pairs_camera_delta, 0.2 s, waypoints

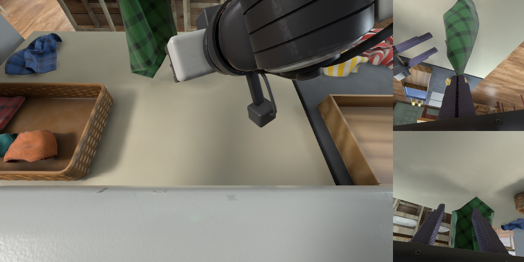R -13 -141 336, -30 -25 92, -92 35 -20, 56. L -116 -320 218, 61 30 73, -40 -68 61, 2. Base. Head 0 60. Camera 1145, 0 -50 -87

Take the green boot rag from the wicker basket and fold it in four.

R: position x=-15 y=-28 z=+28 rotation rx=+0.3 ry=-0.3 rz=-0.1 grip=-12 | L: position x=-1 y=+0 z=+0 rotation rx=+0.1 ry=+0.1 rz=+0.2 grip=-2 | base forward=+0 left=+0 turn_left=+0.0
